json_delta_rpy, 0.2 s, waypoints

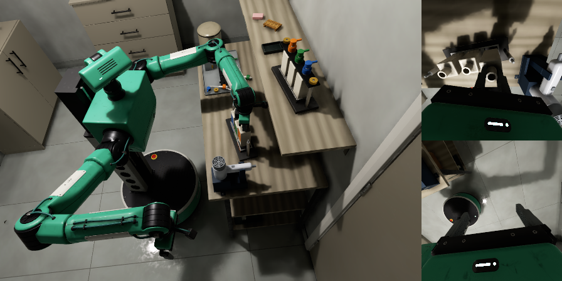R 403 -565 330, 0 0 -100, 0 -100 0, 110. L 619 13 201, 0 1 -100, -1 -100 -1, 23. Base. Camera 650 -773 1250, -15 55 -82, 99 11 -10

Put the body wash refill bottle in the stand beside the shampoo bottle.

{"right": {"position": {"x": -0.1, "y": 0.2, "z": 0.1}, "rotation": {"roll": -0.1, "pitch": -0.1, "yaw": 0.0}}, "left": {"position": {"x": 0.3, "y": 0.2, "z": -1.4}, "grip": 0.16}, "base": {"forward": -0.1, "left": 0.2, "turn_left": 0.0}}
